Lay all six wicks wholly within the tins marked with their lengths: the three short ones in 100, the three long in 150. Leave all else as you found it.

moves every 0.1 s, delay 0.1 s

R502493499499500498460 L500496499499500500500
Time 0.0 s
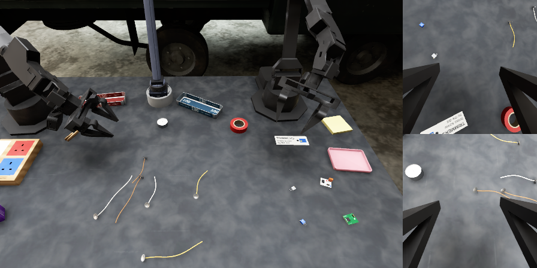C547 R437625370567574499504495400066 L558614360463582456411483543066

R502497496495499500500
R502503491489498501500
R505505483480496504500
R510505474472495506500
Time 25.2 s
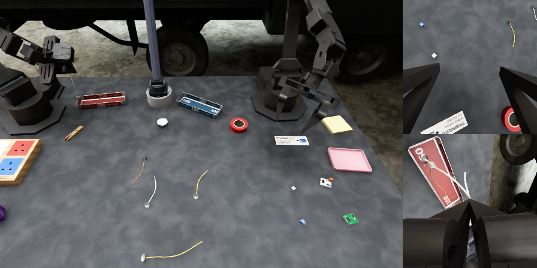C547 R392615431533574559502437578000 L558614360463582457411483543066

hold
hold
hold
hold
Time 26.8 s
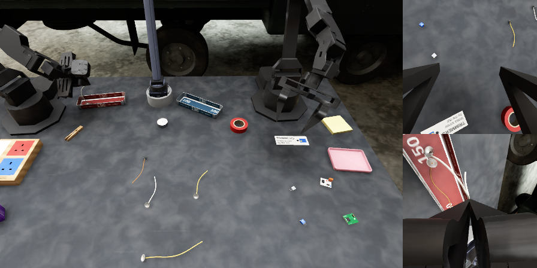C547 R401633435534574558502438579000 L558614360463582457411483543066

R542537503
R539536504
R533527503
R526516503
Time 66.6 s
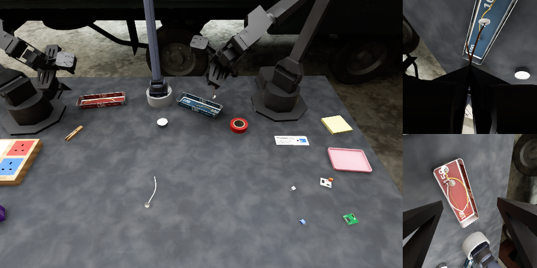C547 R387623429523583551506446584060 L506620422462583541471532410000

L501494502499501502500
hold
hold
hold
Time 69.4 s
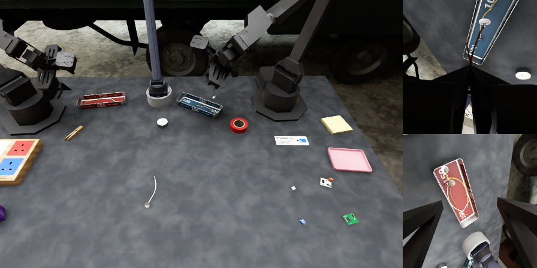C547 R387623429523583551506446584060 L506620422462583541471532410000

hold
hold
hold
hold
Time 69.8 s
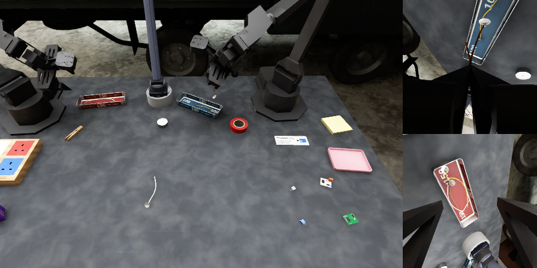C547 R387623429523583551506446584060 L506620422462583541471532410000

hold
hold
hold
hold
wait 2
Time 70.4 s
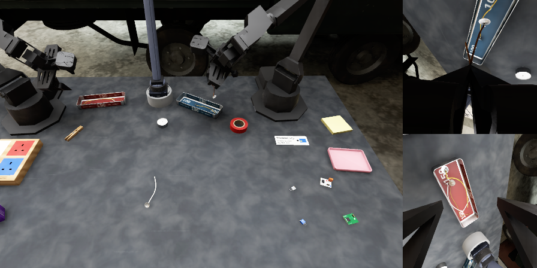C547 R387623429523583551506446584060 L506620422463583541471532410000

hold
hold
hold
hold
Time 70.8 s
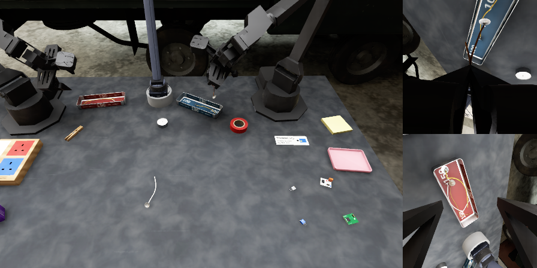C547 R387623429523583551506446584060 L506620422463583541471532410000

hold
hold
hold
hold
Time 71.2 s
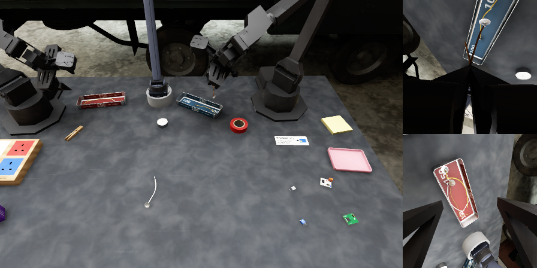C547 R387623429523583551506446584060 L506620422463583541471532410000

hold
hold
hold
hold
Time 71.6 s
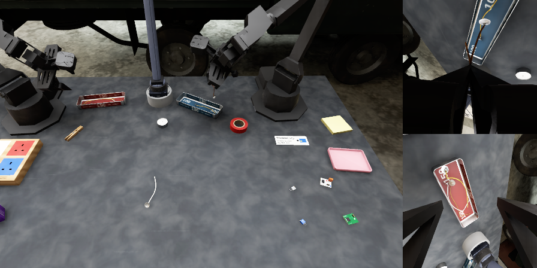C547 R387623429523583551506446584060 L506620422463583541471532410000

hold
hold
hold
hold
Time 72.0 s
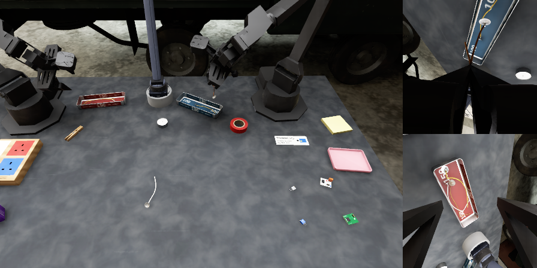C547 R387623429523583551506446584060 L506620422463583541471532410000

hold
hold
hold
hold
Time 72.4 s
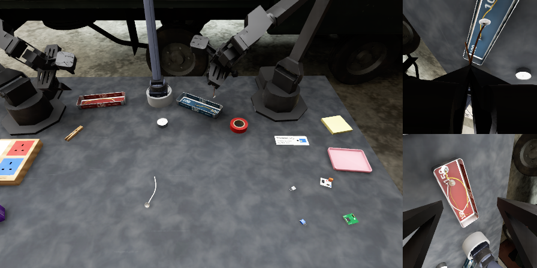C547 R387623429523583551506446584060 L506620422463583541471532410000

hold
hold
hold
hold
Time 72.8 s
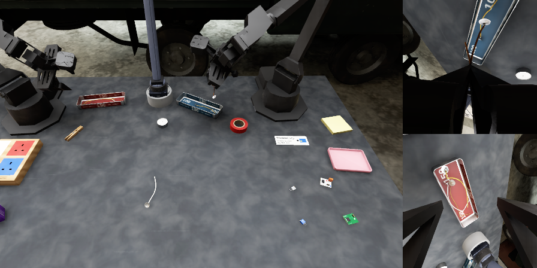C547 R387623429523583551506446584060 L506620422463583541471532410000

hold
hold
hold
hold
